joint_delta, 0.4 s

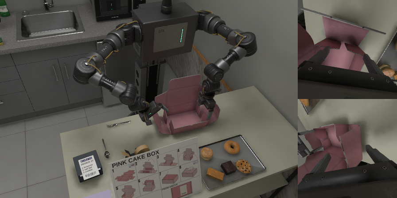R joints 93 54 -114 112 -36 17 -28, 465 -208 122, -3 64 -77, -4 -77 -64, 110. L joints 100 8 -118 98 -63 5 86, 500 77 94, 2 0 -100, 100 -6 2, 104. Torso joints 796. Base. Camera 1263 -663 1194, -63 31 -71, 39 92 5

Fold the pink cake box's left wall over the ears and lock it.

R490498499494506496493500 L496500498498503498499499 B500500500
